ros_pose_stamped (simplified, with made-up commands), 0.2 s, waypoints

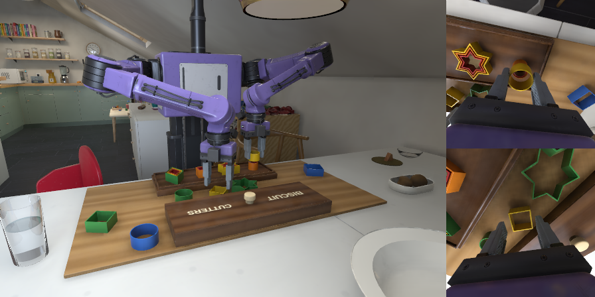R 486 -77 60, 0 0 -100, 65 76 0, 57. L 349 116 86, 0 1 -100, 1 100 1, 44. Base. Camera 1150 -332 366, -89 36 -27, 37 93 1
right_pose: {position: {x: 0.4861, y: -0.0769, z: 0.0604}, orientation: {x: -0.349, y: -0.937, z: 0.001, w: 0.002}}
right_gripper: {position: 0.0573}
left_pose: {position: {x: 0.3490, y: 0.1164, z: 0.0865}, orientation: {x: -0.006, y: -1.000, z: -0.003, w: 0.002}}
left_gripper: {position: 0.0441}
base: {forward: 0.0000, left: 0.0000, turn_left: 0.000}

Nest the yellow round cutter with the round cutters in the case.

right_pose: {position: {x: 0.4863, y: -0.0764, z: 0.0607}, orientation: {x: -0.350, y: -0.937, z: 0.000, w: 0.000}}
left_pose: {position: {x: 0.3489, y: 0.1160, z: 0.0856}, orientation: {x: -0.006, y: -1.000, z: -0.001, w: 0.001}}
left_gripper: {position: 0.0415}
base: {forward: 0.0001, left: 0.0000, turn_left: 0.000}
